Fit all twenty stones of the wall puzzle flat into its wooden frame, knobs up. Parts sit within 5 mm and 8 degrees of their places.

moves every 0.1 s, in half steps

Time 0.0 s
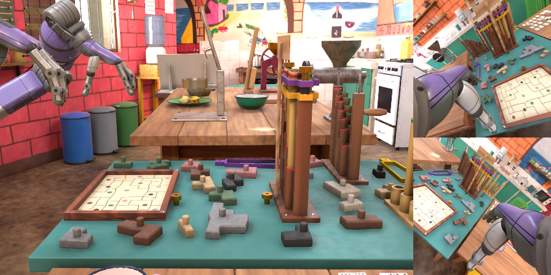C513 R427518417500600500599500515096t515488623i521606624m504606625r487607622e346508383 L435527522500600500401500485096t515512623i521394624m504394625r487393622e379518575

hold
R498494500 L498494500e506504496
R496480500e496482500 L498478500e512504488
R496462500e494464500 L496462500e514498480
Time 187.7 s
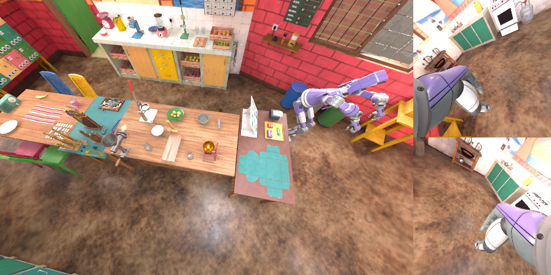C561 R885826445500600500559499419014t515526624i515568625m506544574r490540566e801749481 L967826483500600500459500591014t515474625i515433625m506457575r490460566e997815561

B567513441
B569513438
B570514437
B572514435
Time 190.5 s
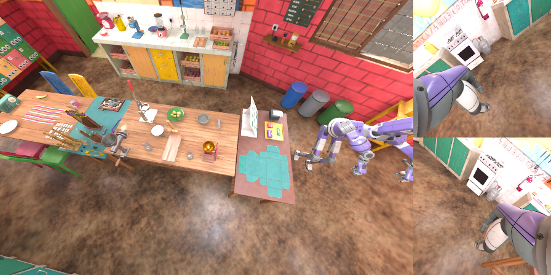C561 R843826336500600500503500400014t515526624i515568625m506544574r490540566e793749412 L932826321500600500518500598014t515474625i515433625m506457575r490460566e999815363

B564500499
B567500499
B570500499
B573500500
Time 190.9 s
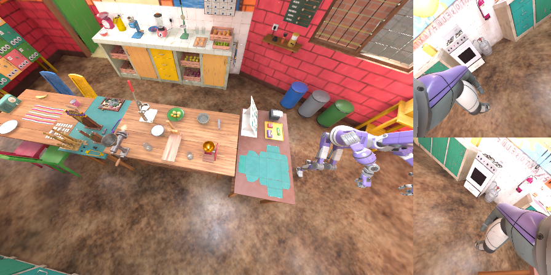C561 R837826305500600500503500400014t515526624i515568625m506544574r490540566e788749384 L926826290500600500518500598014t515474625i515433625m506457575r490460566e995815335

B575500500
B576500500
B576500499
B574500499
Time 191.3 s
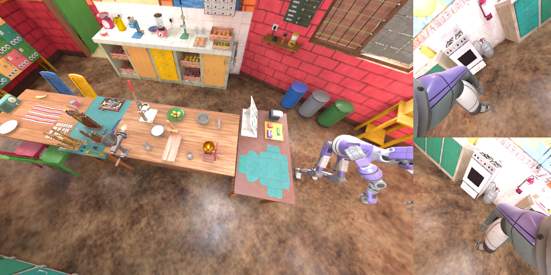C561 R831826273500600500503500400014t515526624i515568625m506544574r490540566e783749353 L920826258500600500518500598014t515474625i515433625m506457575r490460566e989815303

B573500499
B571500500
B570500500
B566500499
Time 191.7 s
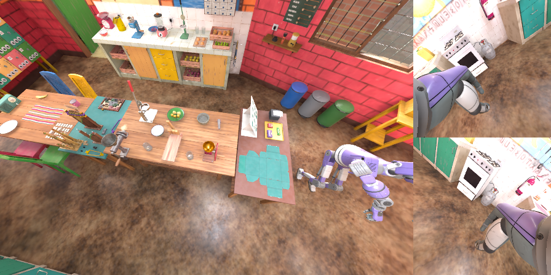C561 R825826243500600500503500400014t515526624i515568625m506544574r490540566e777749323 L915826228500600500518500598014t515474625i515433625m506457575r490460566e983815273

B563500499
B558500500
B554500500
B550500500
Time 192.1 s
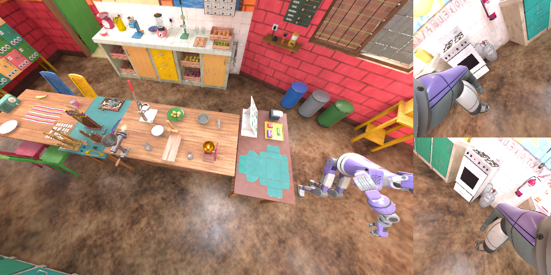C561 R821826220500600500502500400014t515526624i515568625m506544574r490540566e773749298 L910826204500600500518500598014t515474625i515433625m506457575r490460566e979815248

B545500499
B538500499
B533500500
B526500500
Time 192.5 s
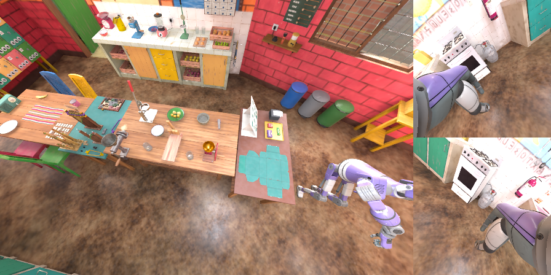C561 R818826206500600500502500400014t515526624i515568625m506544574r490540566e769749282 L907826190500600500518500598014t515474625i515433625m506457575r490460566e976815231

B520500500
B513500500
hold
B503500499
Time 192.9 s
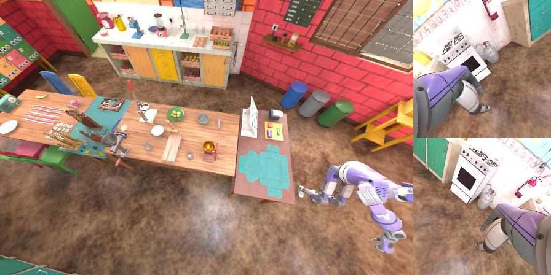C561 R817826200500600500502500400014t515526624i515568625m506544574r490540566e768749276 L906826184500600500518500598014t515474625i515433625m506457575r490460566e974815225

B504500496
B509500493
B514500490
B519500487
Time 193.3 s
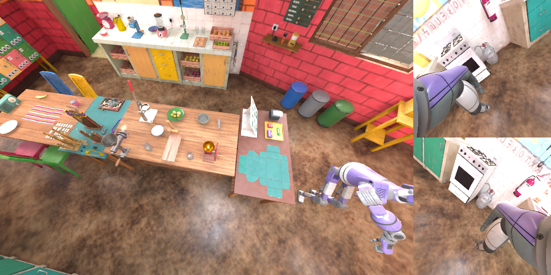C561 R814826197500600500500500400014t515526624i515568625m506544574r490540566e767749275 L903826179500600500521500598014t515474625i515433625m506457575r490460566e972815220

B522500483
B526500480
B530500477
B535500474
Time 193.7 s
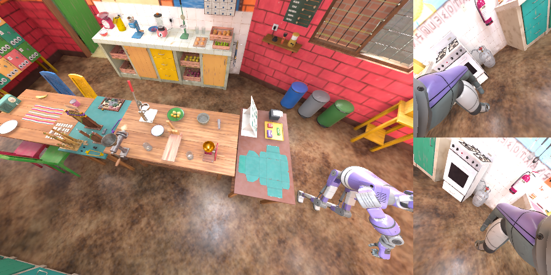C561 R805826190500600500494500400014t515526624i515568625m506544574r490540566e763749270 L893826167500600500527500596014t515474625i515433625m506457575r490460566e965815204

B538499472
B542499469
B545499466
B548499464
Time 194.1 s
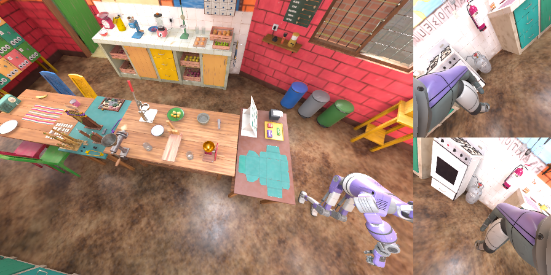C561 R790826179500600500484500401014t515526624i515568625m506544574r490540566e756749264 L875826148500600500536500593014t515474625i515433625m506457575r490460566e951815179

B551499462
B555499459
B558499456
B561498453
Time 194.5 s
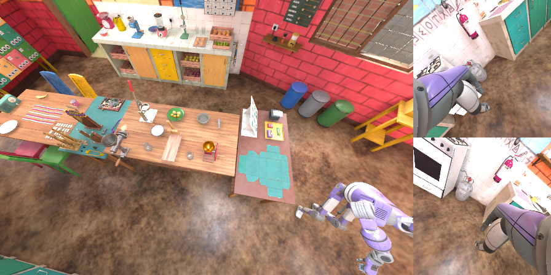C561 R769826168500600500472500404014t515526624i515568625m506544574r490540566e747749256 L850826126500600500547500588014t515474625i515433625m506457575r490460566e930815149

B563498452
B566498450
B567498450
B569497449
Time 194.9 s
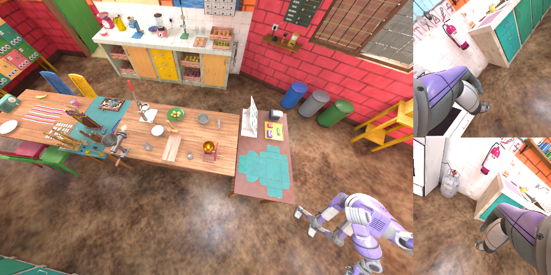C561 R743826158500600500458500409014t515526624i515568625m506544574r490540566e734749249 L816826105500600500560500580014t515474625i515433625m506457575r490460566e900815116

B571497447
B572497445
B575497443
B576497443
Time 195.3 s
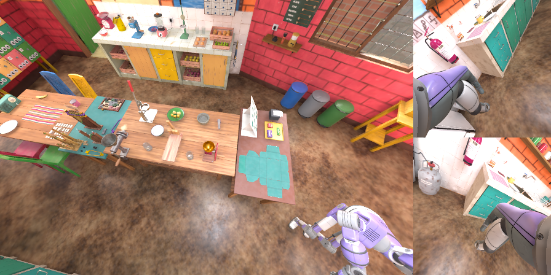C561 R716826152500600500446500416014t515526624i515568625m506544574r490540566e719749243 L782826089500600500570500571014t515474625i515433625m506457575r490460566e861815085

B577497442
B576497443
B578497441
B577497442
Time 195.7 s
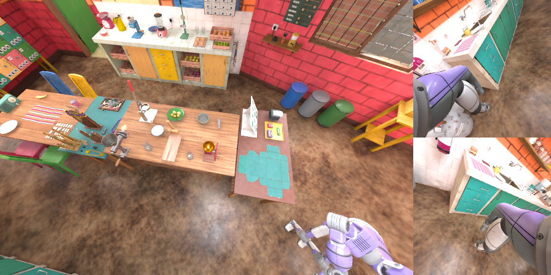C561 R679826150500600500431500428014t515526624i515568625m506544574r490540566e701749239 L731826076500600500583500556014t515474625i515433625m506457575r490460566e814815059

B577497442
B577497442
B578497441
B575497443
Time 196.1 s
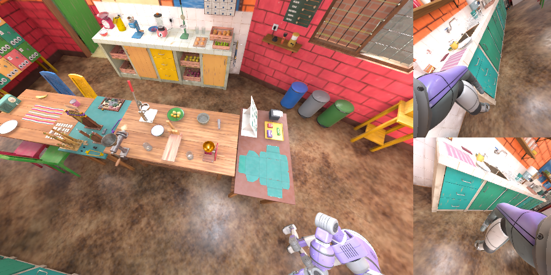C561 R647826154500600500419500441014t515526624i515568625m506544574r490540566e684749238 L685826072500600500591500541014t515474625i515433625m506457575r490460566e764815042

B576497443
B574497444
B573497445
B571498447
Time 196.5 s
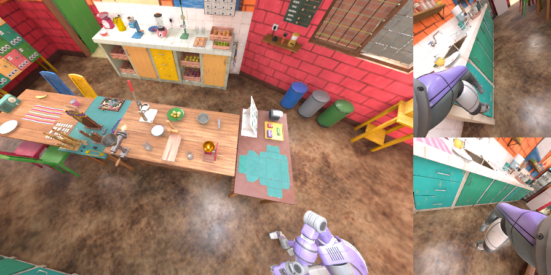C561 R617826164500600500411500455014t515526624i515568625m506544574r490540566e667749240 L641826077500600500597500526014t515474625i515433625m506457575r490460566e714815033

B570498447
B566498450
B564498451
B561498454
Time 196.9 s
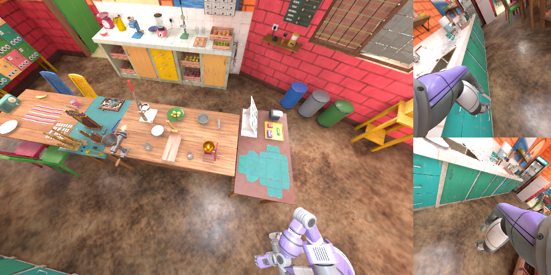C561 R592826177500600500405500469014t515526624i515568625m506544574r490540566e652749245 L603826087500600500599500511014t515474625i515433625m506457575r490460566e667815033

B559498456
B556499459
B554499459
B550499462
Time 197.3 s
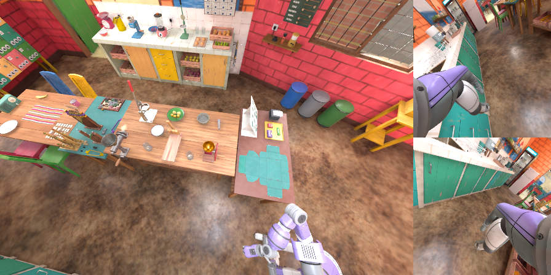C561 R574826188500600500402500479014t515526624i515568625m506544574r490540566e640749250 L575826098500600500600500500014t515474625i515433625m506457575r490460566e628815038

B546499466
B542499468
B540499469
B536500473
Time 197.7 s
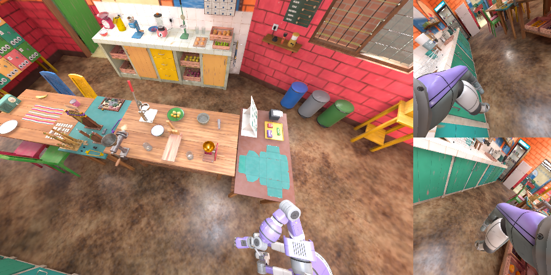C561 R559826202500600500400500490014t515526624i515568625m506544574r490540566e632749255 L550826111500600500599500489014t515474625i515433625m506457575r490460566e599815046

B532500476
B528500479
B524500482
B520500485
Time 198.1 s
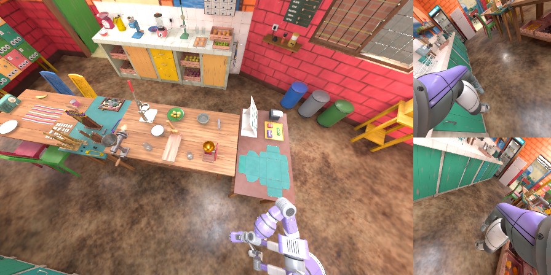C561 R551826209500600500400500495014t515526624i515568625m506544574r490540566e626749259 L538826119500600500599500484014t515474625i515433625m506457575r490460566e580815052

B516500488
B511500491
B507500495
hold
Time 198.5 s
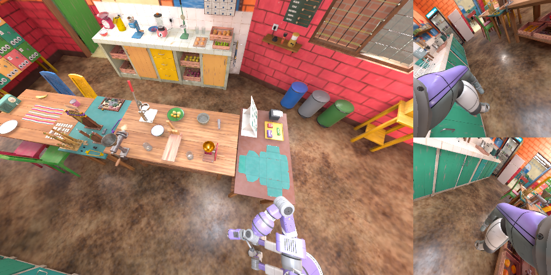C561 R548826213500600500400500498014t515526624i515568625m506544574r490540566e624749261 L531826123500600500598500481014t515474625i515433625m506457575r490460566e573815055

hold
hold
hold
hold
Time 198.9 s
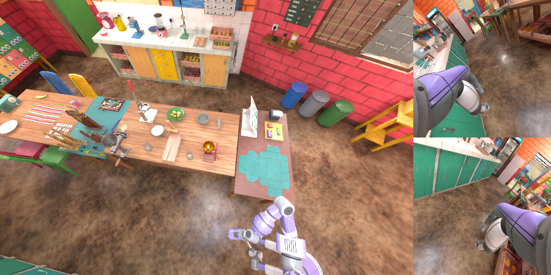C561 R548826212500600500400500498014t515526624i515568625m506544574r490540566e624749261 L532826123500600500598500481014t515474625i515433625m506457575r490460566e573815055

hold
B501500500
B505500500
B510501500
B516502500
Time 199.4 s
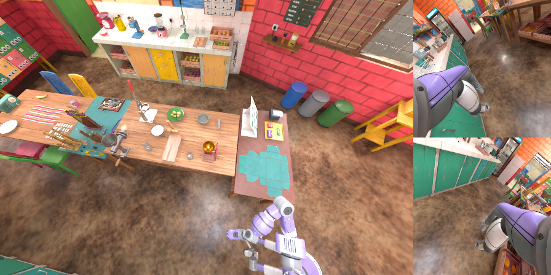C561 R546826213500600500400500498014t515526624i515568625m506544574r490540566e622749261 L530826124500600500598500481014t515474625i515433625m506457575r490460566e571815055

B521502500
B526502500
B531503501
B536504501
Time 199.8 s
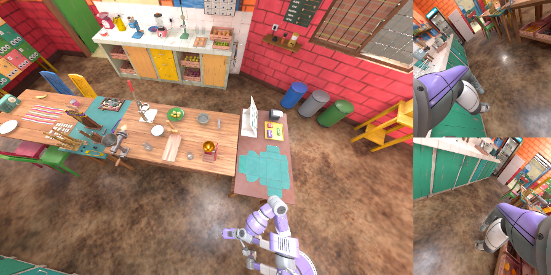C561 R535826214500600500400500498014t515526624i515568625m506544574r490540566e611749262 L519826125500600500598500481014t515474625i515433625m506457575r490460566e560815056

B542504500
B547504500
B551505501
B554505501
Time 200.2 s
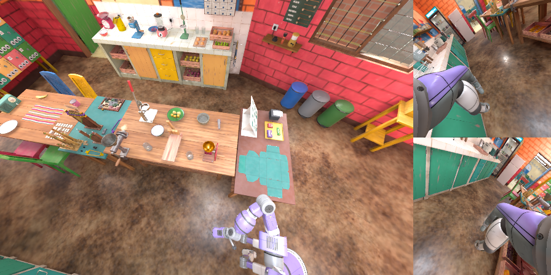C561 R516826215500600500400500498014t515526624i515568625m506544574r490540566e592749264 L500826126500600500598500482014t515474625i515433625m506457575r490460566e541815058

B558506500
B560506500
B564506501
B567506501
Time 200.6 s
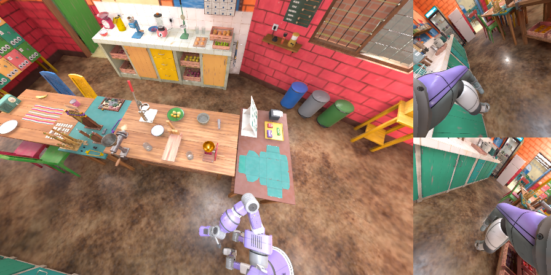C561 R490826217500600500400500498014t515526624i515568625m506544574r490540566e566749266 L475826128500600500598500482014t515474625i515433625m506457575r490460566e516815060

B569507501
B572507500
B573507501
B574507501
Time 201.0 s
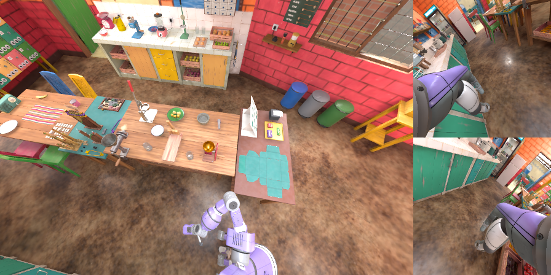C561 R460826220500600500400500498014t515526624i515568625m506544574r490540566e536749269 L444826130500600500598500482014t515474625i515433625m506457575r490460566e486815062

B577507501
B577507500
B576507501
B575507501
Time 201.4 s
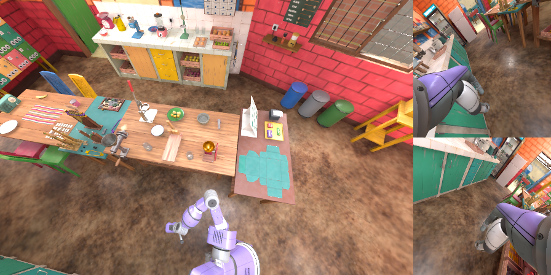C561 R427826222500600500400500497014t515526624i515568625m506544574r490540566e503749271 L412826133500600500598500482014t515474625i515433625m506457575r490460566e453815065

B574507501
B573507500
B572507500
B572507501
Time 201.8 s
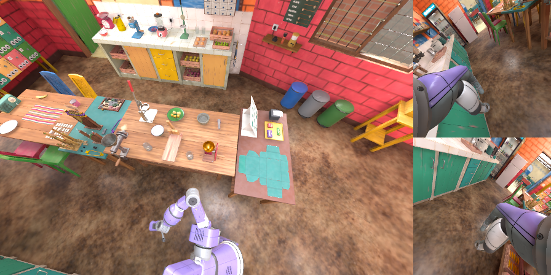C561 R396826225500600500400500497014t515526624i515568625m506544574r490540566e471749274 L381826135500600500598500482014t515474625i515433625m506457575r490460566e422815068

B569507501
B566506501
B562506501
B559506501
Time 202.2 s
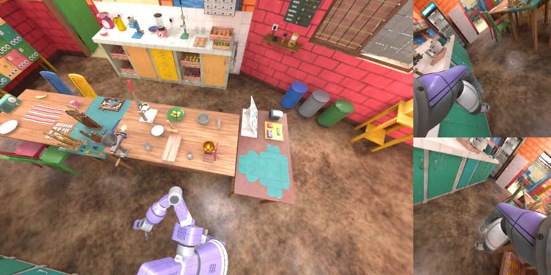C561 R367826227500600500400500497014t515526624i515568625m506544574r490540566e442749276 L352826137500600500598500483014t515474625i515433625m506457575r490460566e394815070

B556505500
B554505500
B549505500
B544504501
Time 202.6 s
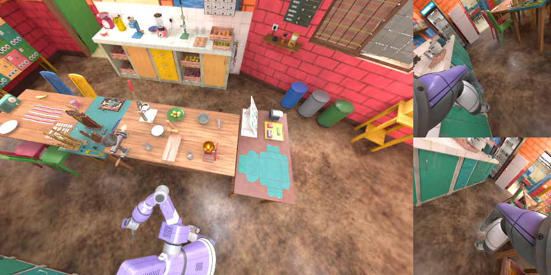C561 R344826229500600500400500497014t515526624i515568625m506544574r490540566e420749278 L329826139500600500598500483014t515474625i515433625m506457575r490460566e371815071

B540504501
B534503500
B529503500
B525502500
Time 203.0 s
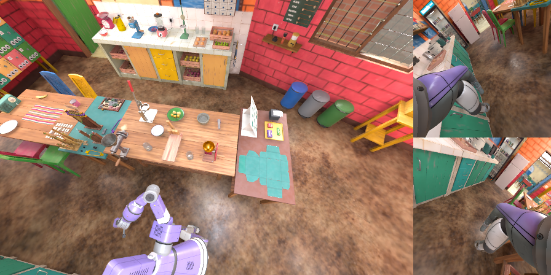C561 R330826229500600500400500497014t515526624i515568625m506544574r490540566e404749279 L315826140500600500598500483014t515474625i515433625m506457575r490460566e356815072

B519502500
B513501500
B508501500
B504500500
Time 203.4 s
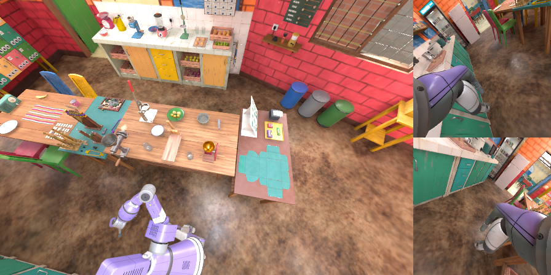C561 R322826230500600500400500497014t515526624i515568625m506544574r490540566e398749280 L308826141500600500598500483014t515474625i515433625m506457575r490460566e350815073

B504500500
B510500500
B517501500
B525501499
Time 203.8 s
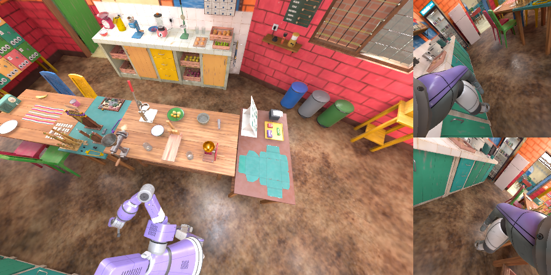C561 R320825230499600500400499497014t515526624i515568625m506544574r490540566e394749280 L306826141499600500598501483014t515474625i515433625m506457575r490460566e346815073

B532501499
B538500499
B543500499
B549501498
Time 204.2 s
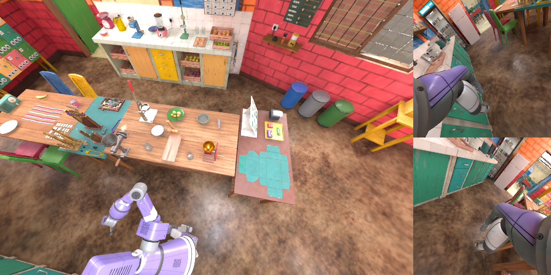C561 R304826233500600500400500497014t515526624i515568625m506544574r490540566e380749283 L289826144500600500598500482014t515474625i515433625m506457575r490460566e331815076

B555501498
B558501498
B562501498
B567501498
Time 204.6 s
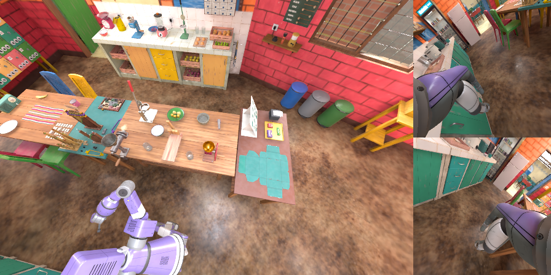C561 R284826237500600500400500498014t515526624i515568625m506544574r490540566e356749287 L268826148500600500598500482014t515474625i515433625m506457575r490460566e305815080

B569501498
B573501498
B574501498
B573501498
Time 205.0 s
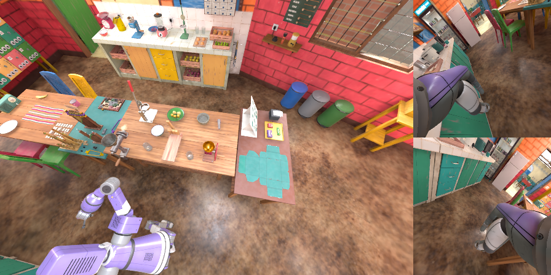C561 R250826244500600500400500498014t515526624i515568625m506544574r490540566e327749292 L234826154500600500598500481014t515474625i515433625m506457575r490460566e275815086

B575501498
B575501498
B572501498
B572501497
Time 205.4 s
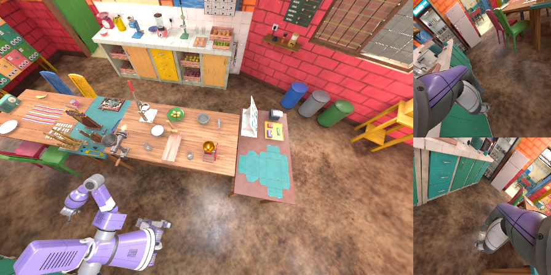C561 R220826250500600500400500499014t515526624i515568625m506544574r490540566e296749298 L203826161500600500598500481014t515474625i515433625m506457575r490460566e244815092

B569501497
B565501498
B563502498
B559501498
